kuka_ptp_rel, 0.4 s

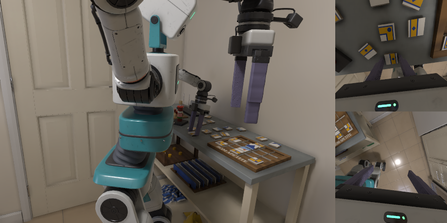R joints -1 126 30 117 -46 95 -141, 312 -311 318, 0 0 -100, 0 -100 0, 128. L joints 52 92 -69 136 88 -79 76, 241 334 22, -15 -9 -98, 54 -84 0, 54. Torso joints 365. Base. Camera 177 -799 433, -8 96 -26, 100 9 4

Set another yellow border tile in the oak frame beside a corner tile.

L: PTP_REL {A1 -0.13, A2 -0.18, A3 -0.12, A4 -0.09, A5 -0.24, A6 0.10, A7 -0.15}
L: GRIP(36.9)
